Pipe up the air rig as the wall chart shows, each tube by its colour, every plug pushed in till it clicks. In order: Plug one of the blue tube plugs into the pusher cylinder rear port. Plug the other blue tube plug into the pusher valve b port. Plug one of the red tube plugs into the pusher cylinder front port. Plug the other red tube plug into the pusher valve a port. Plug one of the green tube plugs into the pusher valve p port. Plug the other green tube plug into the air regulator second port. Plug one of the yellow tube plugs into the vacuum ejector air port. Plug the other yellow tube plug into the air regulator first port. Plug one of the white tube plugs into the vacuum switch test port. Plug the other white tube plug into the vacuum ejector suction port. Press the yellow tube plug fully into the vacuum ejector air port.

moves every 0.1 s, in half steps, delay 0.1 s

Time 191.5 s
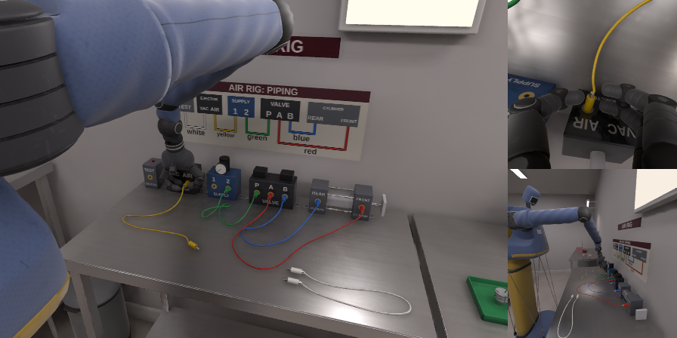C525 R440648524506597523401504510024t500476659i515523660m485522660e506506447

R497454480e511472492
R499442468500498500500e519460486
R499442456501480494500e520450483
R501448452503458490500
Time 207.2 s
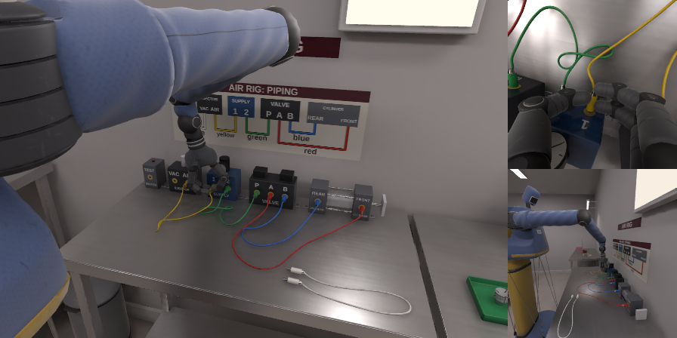C525 R466647516523597500403523512003t500487658i515512660m485513660e510512445

R503496518
R504496519
R502498513
R502498509
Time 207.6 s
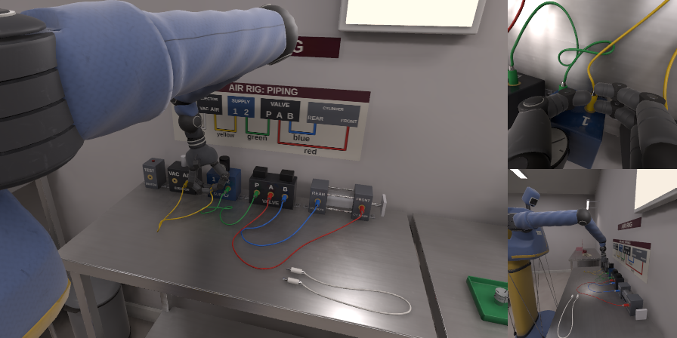C525 R466647517523597501403523512003t500487658i515512660m485513660e508512446

R500498503
R499498498
R496498495
R496498495
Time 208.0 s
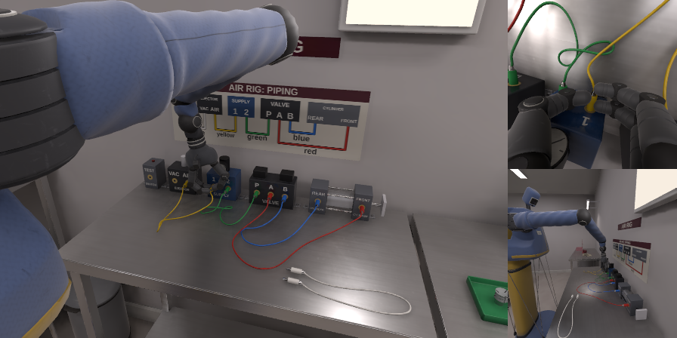C525 R466647517523597501403523512003t500487658i515511660m485513660e509511445

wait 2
Rt500512493i500491495m500490495
Rt500503497i500499498m500497498
Rt500493500i500507500m500506499
Rt500490501i500510500m500509500
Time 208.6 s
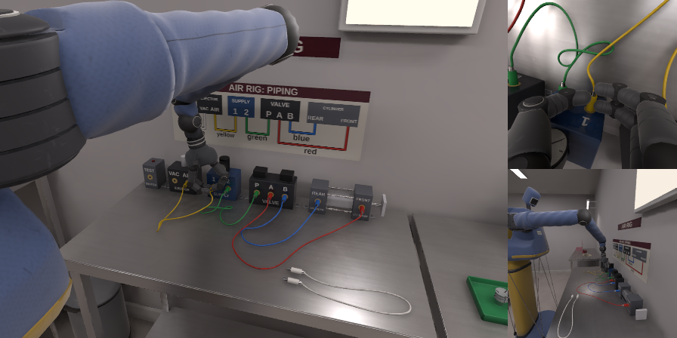C525 R466647517523597501403523513004t500486658i515513660m485513660e509511445

Rt500490502i500510501m500509501
Rt500494500i500506501m500505501
Rt500498499i500502500
Rt500500499
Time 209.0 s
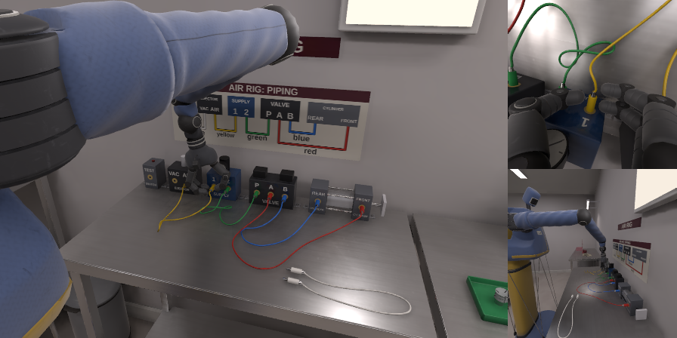C525 R466647517523597501403523513023t500476659i515522660m485522660e509511445

R498490497t500501500
R498480494
R501466484
R505450474e514464489
R513440460503496500500e534446475
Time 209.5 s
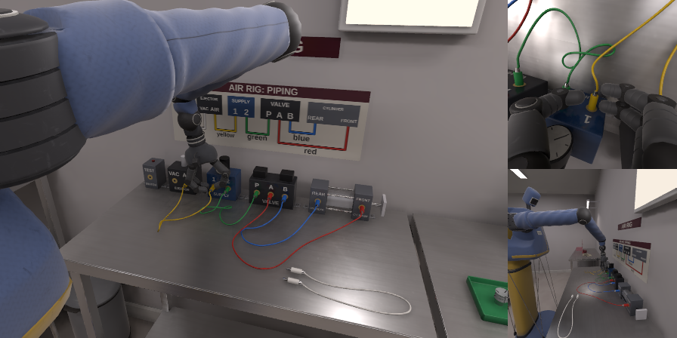C525 R466643515523597501403523513023t500477659i515522660m485522660e511509444

R521436447510488503500e565446454
R527442440519482506500e593454431
R531456437529478506500e611470412
R531466437538474504500e615486399
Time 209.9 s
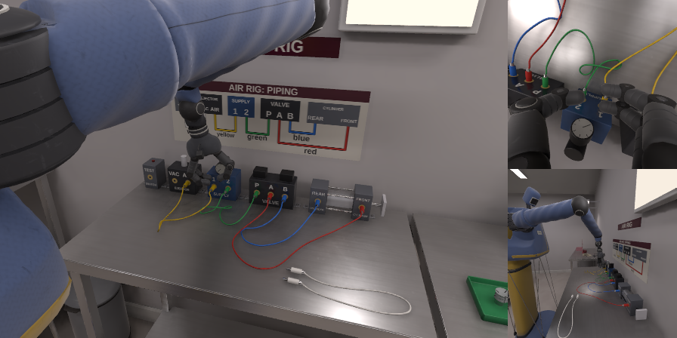C525 R471631505521597511402520507022t500477659i515522660m485522660e525496434

R529470441543474501500
R529476438542472496500
R533476433538470491500
R538478427531470484500
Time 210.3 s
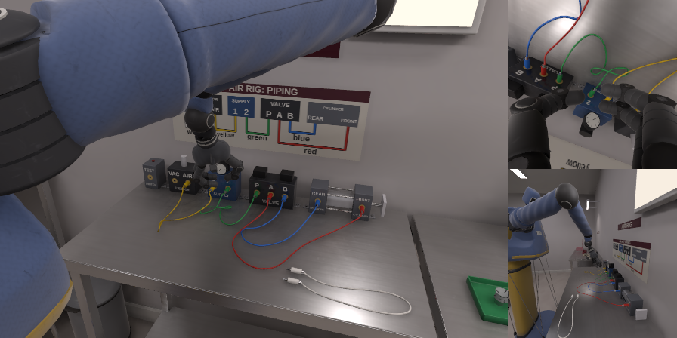C525 R478624493516589543402521493022t500477659i515522660m485522660e548494412

R544482422513468478500e575526397
R546488421500468473500e562526409
R547494423493468470500e556536411
R547496425487468470500e546526421
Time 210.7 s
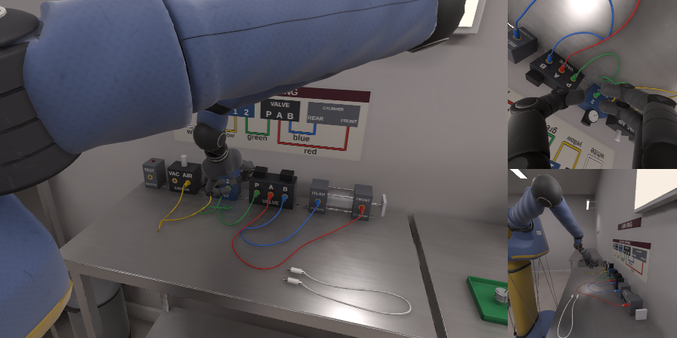C525 R488620476516580557411537473022t500477659i515522660m485522660e564499391

R547500425487470470500e535508429
R545502427487470470500e531512432
R545506427484468469500e536538421
R548508427483468470500e533536420
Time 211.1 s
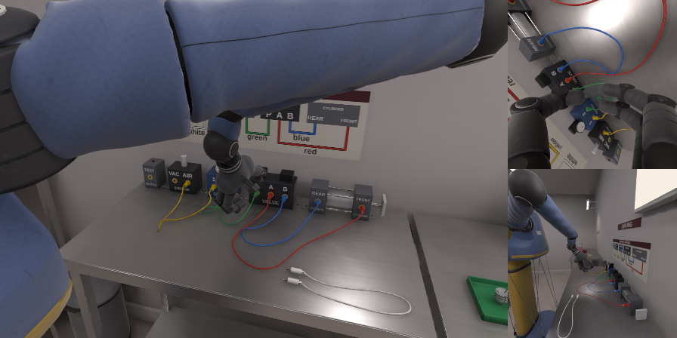C525 R499621460521581555431552450022t500477659i515522660m485522660e572502375

R548516424483470470500e527524425
R547518425481470472500e525518429
R544520432476472475500e522512429
R543528433470472483500e519508431
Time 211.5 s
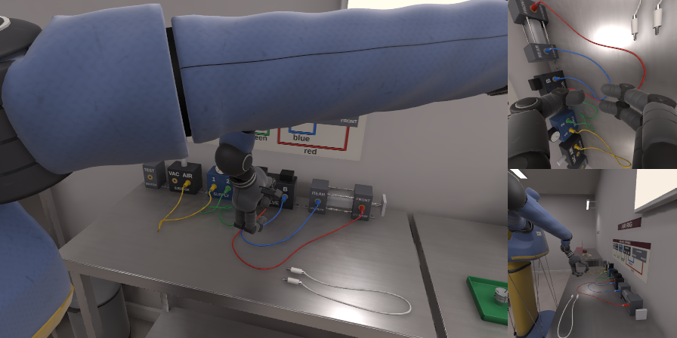C525 R510624444526583550458556429022t500477659i515522660m485522660e578508359

R539530439462474493500
R537532445455476503500
R534530452452478513500
R532536456454480519500
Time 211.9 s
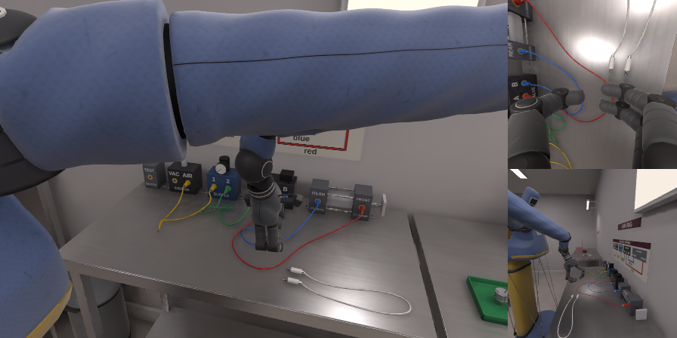C525 R519632430522592531478536409022t500477659i515522660m485522660e581509347

R527538462463482520500
R522542469470482520500
R515544474479484516500
R510542480487490510500e503528488
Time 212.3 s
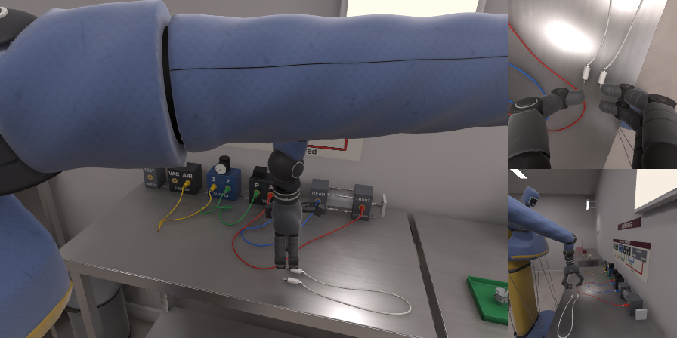C525 R525641420506600506490506401022t500477659i515522660m485522660e582511341

R506534488494494505500e502530493
R501526492e500516497
R499516496e500506497
R497508500e501508494
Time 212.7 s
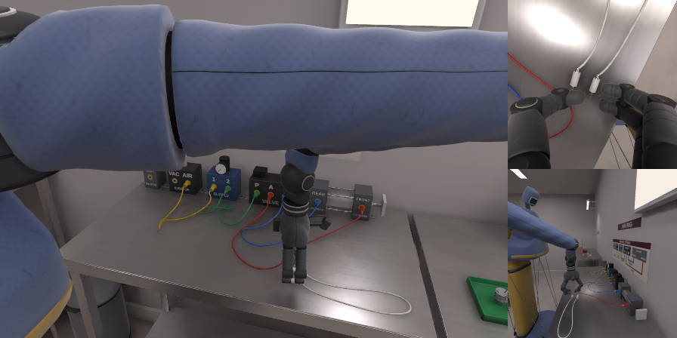C525 R527650417501600499495499400022t500477659i515522660m485522660e582515340

R497502500e502506499
hold
hold
hold
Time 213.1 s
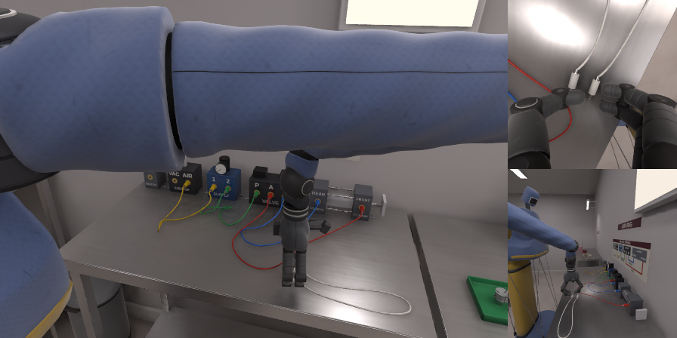C525 R527652417501600500495500400022t500477659i515522660m485522660e582516341

hold
R489512498500506500500
R480524497500512500500
R484524499
R493518500
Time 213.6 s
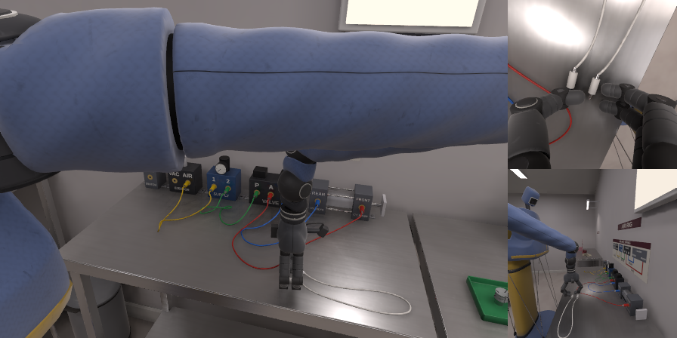C525 R525654417501600499491499400022t500477659i515522660m485522660e582517343

R502510496
R510504493
R516502491
R517500492
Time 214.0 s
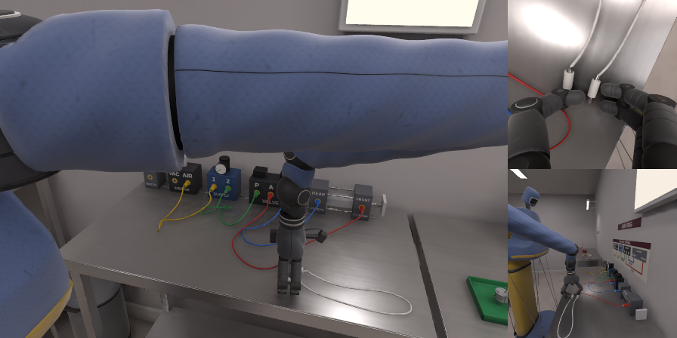C525 R526658417501600500490500401022t500477659i515522660m485522660e582519343

R515498494
R514498495
R511500494
R506502495
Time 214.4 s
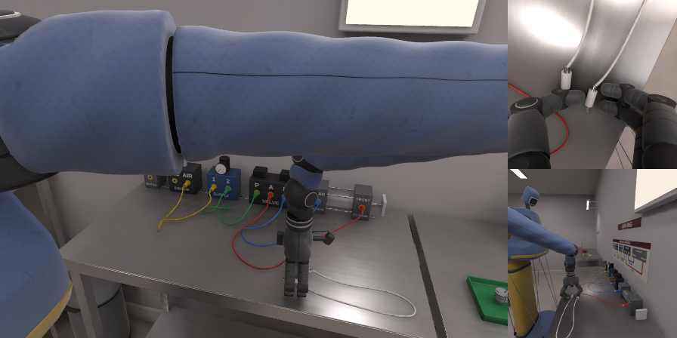C525 R530658416501600500490500401022t500477659i515522660m485522660e583519339

R502504496
hold
hold
Rt500499501
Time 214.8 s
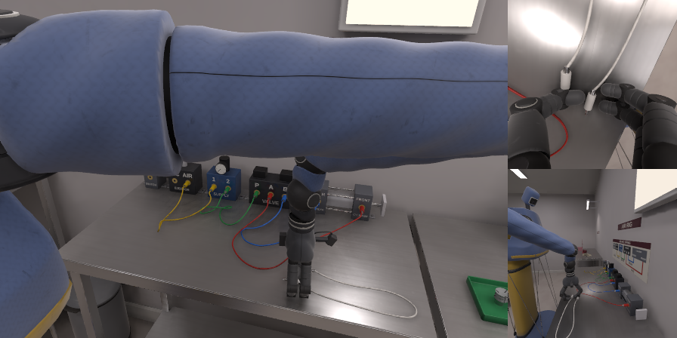C525 R531658415501600500490500400022t500477658i515522660m485522660e583519338

hold
Ri500500501
hold
hold
Rt500504501i500495501m500496501
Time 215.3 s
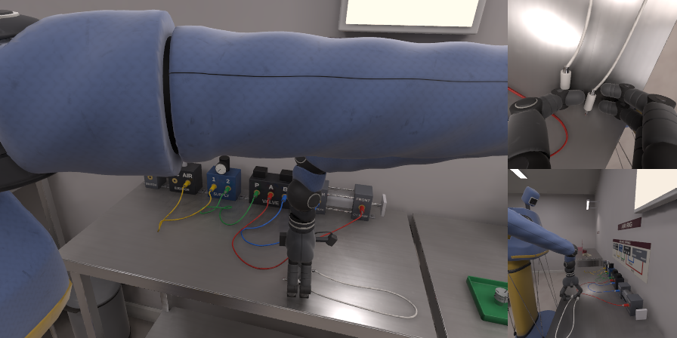C525 R531658415501600500490500400022t500477658i515522660m485521659e583519338

Ri500495500
Rt500505500m500496500
Rt500501500i500499500m500499500
Rt500502499i500498499m500498499
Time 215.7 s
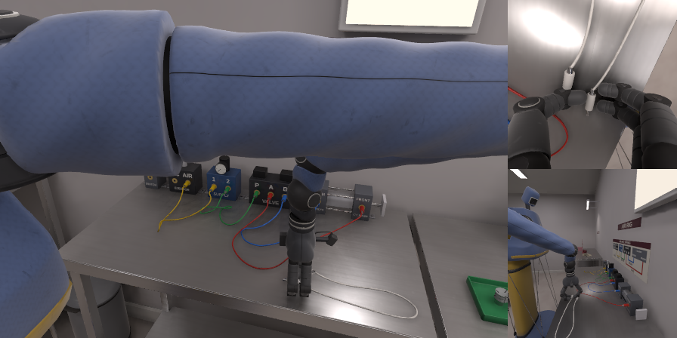C525 R531658415501600500490500400014t500481658i515517660m485518660e583519338

Rt500504498i500497499m500497499
Ri500497499m500497499
Ri500497499m500497499
Rt500503499
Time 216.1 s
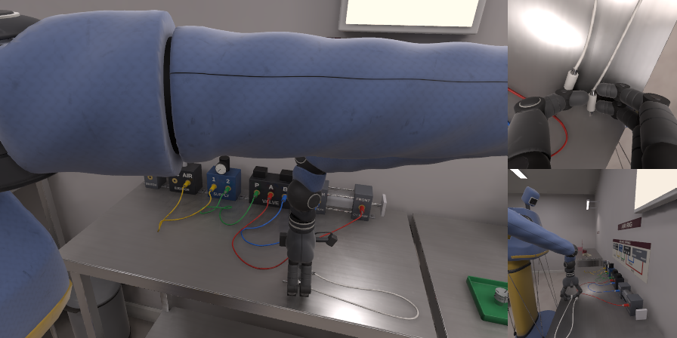C525 R531658415501600500490500400010t500483657i515515659m485516659e583519338

hold
Rt500502500m500498500
hold
Ri500499500m500499500
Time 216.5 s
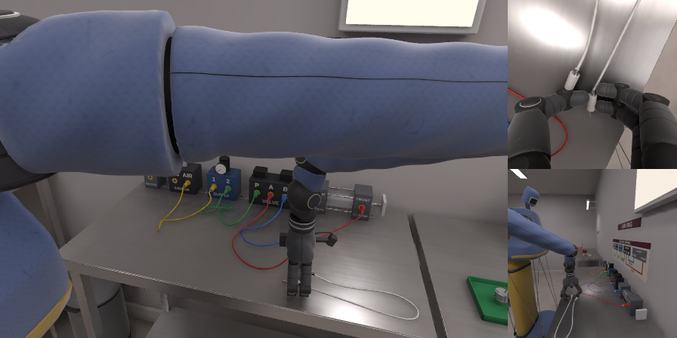C525 R531658415501600500490500400009t500484657i515515659m485515659e583519338

Rt500503499i500497499m500497499
Rt500505498i500495499m500495499
hold
Rt500505498
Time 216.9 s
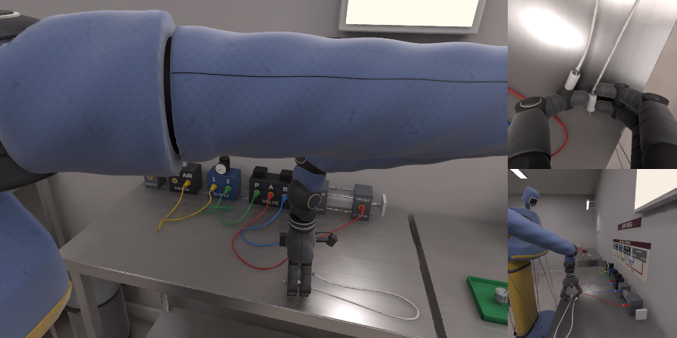C525 R531658415501600500490500400007t500484657i515514659m485514659e583519338

R497498500t500505498i500495498
R497494500t500506498m500495498
R497488500
R497482500t500505498i500496498m500495498
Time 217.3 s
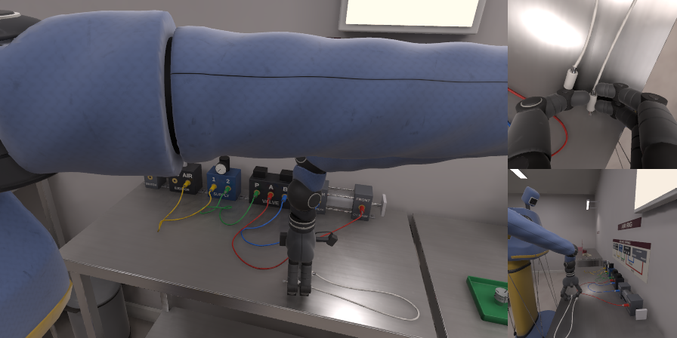C525 R531658415501600500490500401006t500485657i515513659m485514659e583519338

R496478498t500504499i500497499m500496499
R496480498
R497486500
Ri500496498m500495498
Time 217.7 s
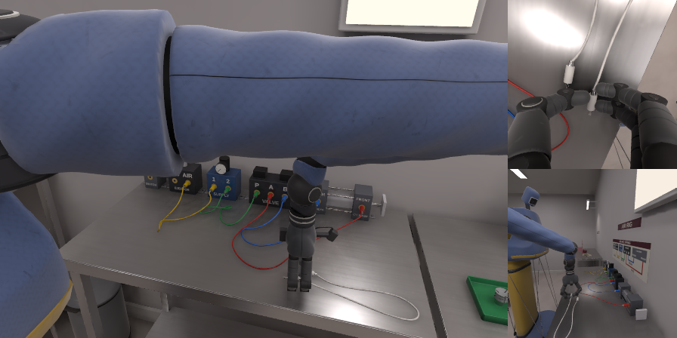C525 R531654415501600500490500401006t500485658i515514660m485515660e583518336

hold
hold
hold
hold
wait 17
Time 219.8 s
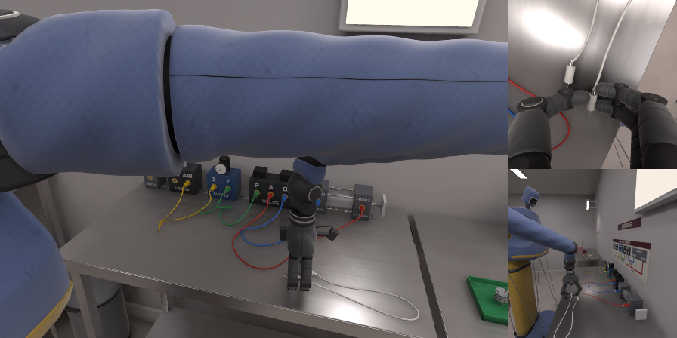C525 R531654415501600500490500401006t500485658i515514660m485515660e583518337

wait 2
R494484499t500506497i500495497m500494497
R493468500i500494497e501488494
R481450502500502500500e499482496
R462436503500504500500e500480503
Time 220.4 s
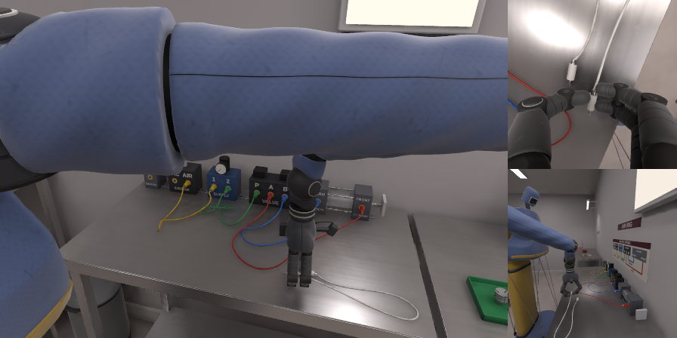C525 R530650415501600500490500401006t500485658i515513660m485514660e583517336

R439426505499508498500t500506497m500493497e498478521
R418420511499512498500t500507497i500493497e493472545
R399420515500514500500t500508496m500492496e489468568
R389422518500516500500t500509495i500492496m500491496e482464586
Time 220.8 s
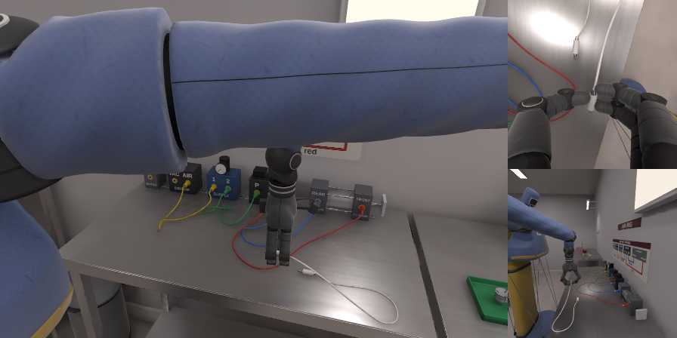C525 R516634417501600501483501402005t500486658i515513660m485514660e582511341

R380428520500518500500e473460605
R376438518498520501500e465462613
R376436520498522501500e456456618
R375438523500522500500e446454622
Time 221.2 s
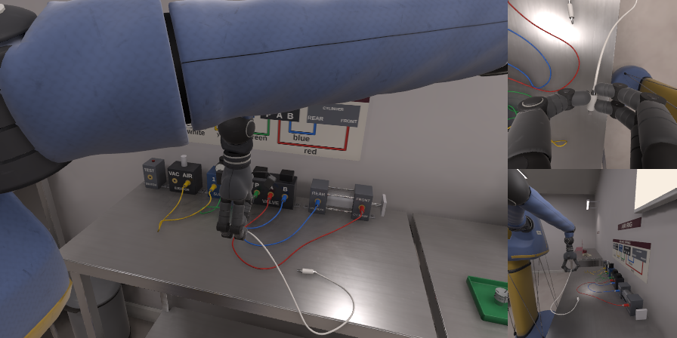C525 R491619422501600501468501405005t500486658i515513660m485514660e576502364

R374444524501524502500e439458618
R374444524500524503500e432456613
R375446526500524503500e418454611
R373448527501526502500e413454607
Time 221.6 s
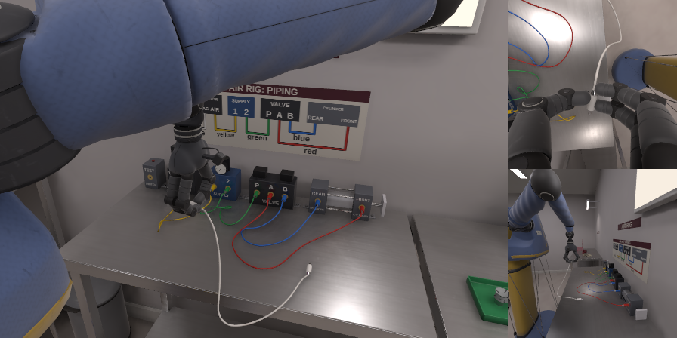C525 R464607427502600501452502412005t500486658i515513660m485514660e561491393

R373448530501528502500e410456600
R373450530500528503500e405460591
R373454530500526503500e401464584
R374454532501528502500e397466577
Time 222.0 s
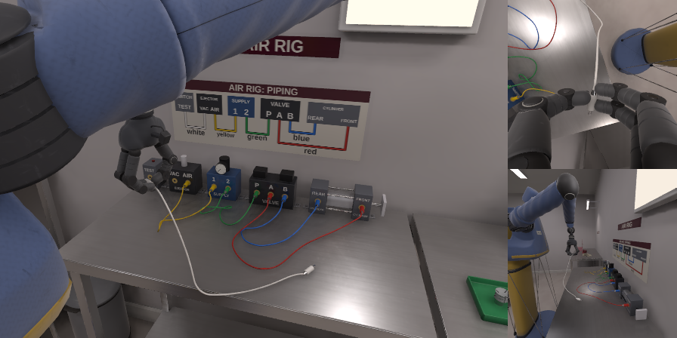C525 R433595435501600502433502426005t500486658i515513660m485514660e532477422

R374456534501528502500e397470569
R375458536501528502500e397474562
R377460539501528502500e397478557
R377464542501528502500e396474548
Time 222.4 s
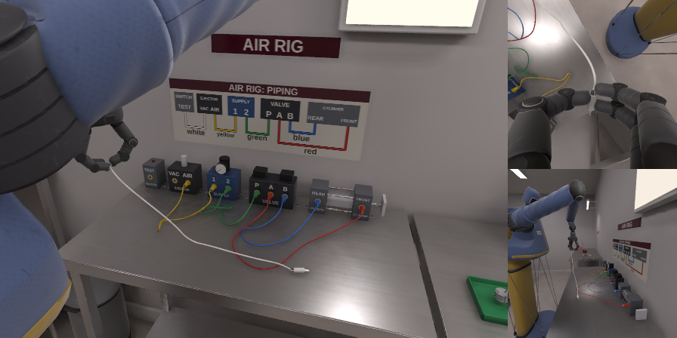C525 R409587442502600502420503440005t500486658i515513660m485514660e513471434

R379468545502528503500e384432525
R383474550502526503500e379412508
R391480564501526502500e392450516
R399494578501526502500e409500528
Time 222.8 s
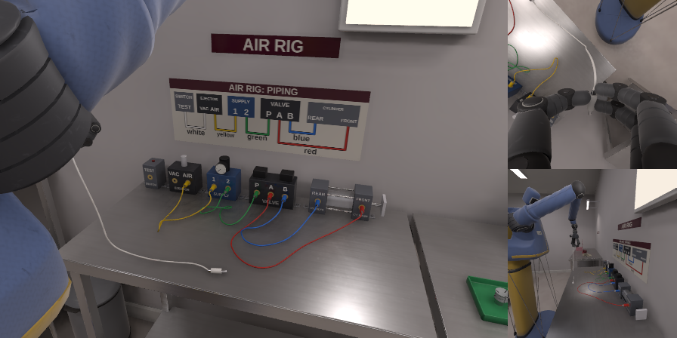C525 R383581453502600502409502458005t500486658i515513660m485514660e485457441

R426520598502526503500e434532532
R460546610504526502500e457550532
R497564610504526502500e483562530
R524578602504526502500e505568526
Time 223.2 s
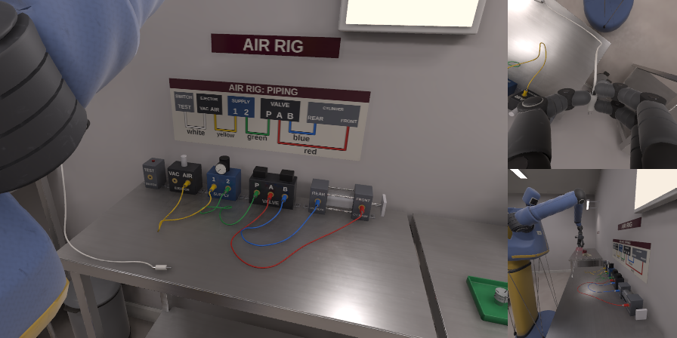C525 R370587475502600502403502478005t500486658i515513660m485514660e467461448

R542586593504524502500e518572524
R549590586504522502500e523574520
R554596579506522501500e526576518
R558602571506520501500e525580516
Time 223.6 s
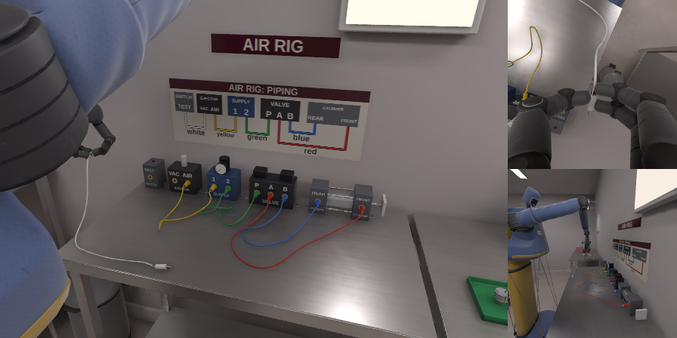C525 R379606496501600502400501496005t500486658i515513660m485514660e468476453

R557604567504518502500e524580515
R557608563503518500500e522588513
R553602558504516499500e521598512
R548592551504512499500e516586508
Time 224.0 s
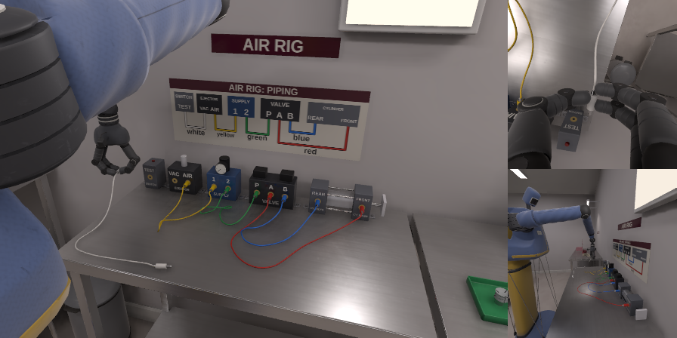C525 R390629511501600502401500510005t500486658i515513660m485514660e472493457

R540574547503508500500
R531556544503506500500
R523538538
R516522531
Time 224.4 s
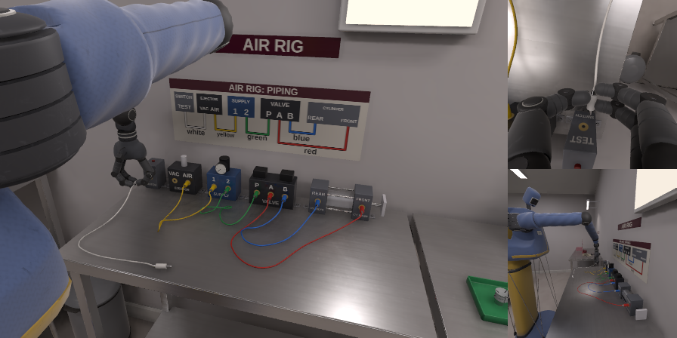C525 R398644522500600503401500517005t500486658i515513660m485514660e473507458

R510510520t500508496i500493496m500492496
R507504512t500506497i500495497m500493497
R502500506
hold
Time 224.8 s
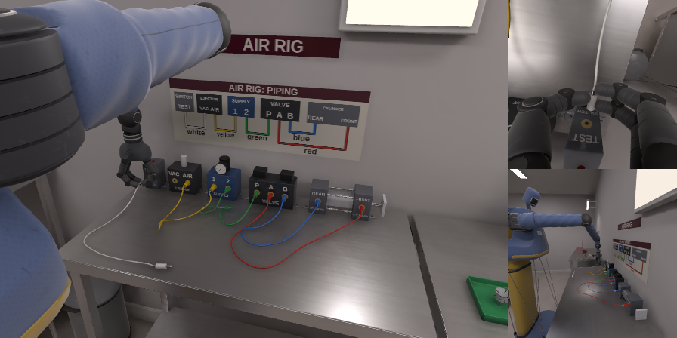C525 R400647526501600504401500517005t500486658i515513660m485514661e472510459

R500498500i500494497
hold
R499498498
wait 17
R502496509
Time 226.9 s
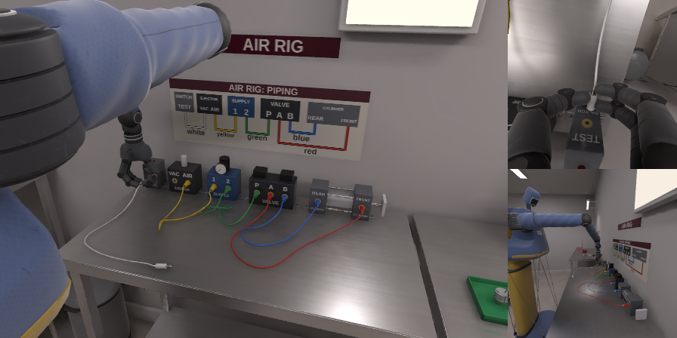C525 R401647526501600504401500516005t500486658i515513660m485514661e472511459

R504496519502498499500t500508496i500492496m500491496
R504498519t500509495m500491495
R501498512
R502498509
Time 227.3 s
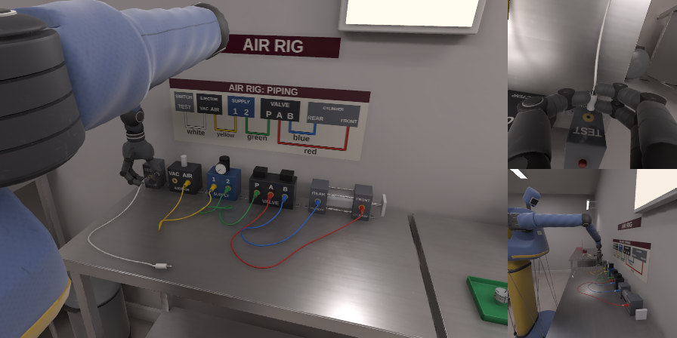C525 R402647530501600504401500516005t500486658i515513660m485514661e471511459

R500498507
R499498506
R499496506e482502503
R499496508
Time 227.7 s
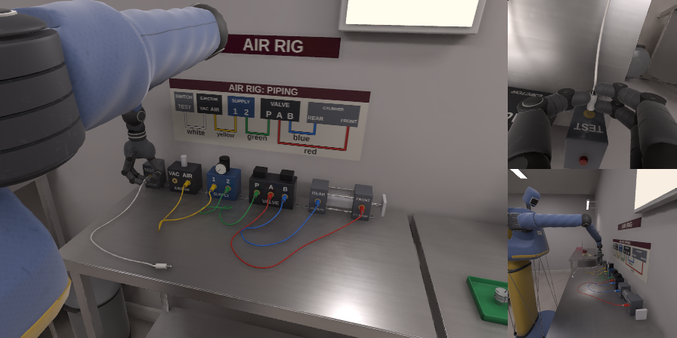C525 R402647532501600505401500516005t500486658i515513660m485514661e470511459

R500498510t500509495i500492496m500491495
R500502510t500511494i500490495m500490495
R502496513t500512493i500489494m500489495
R502498513t500513492
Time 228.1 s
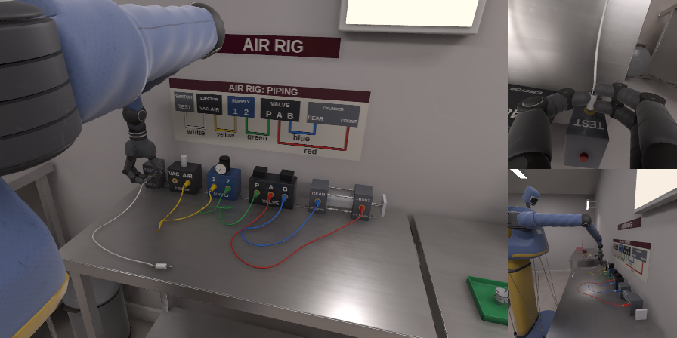C525 R403647534501600505401500515004t500486658i515512660m485513660e469511459

R502498516
R503496518i500489493m500488494
R502498516
R500498507
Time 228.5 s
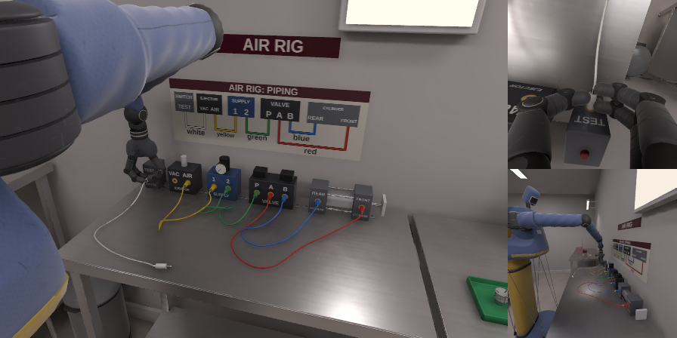C525 R403647535501600505401500515004t500486658i515512660m485513660e468511460

R498498501
R498498497
R498498494
R497498492
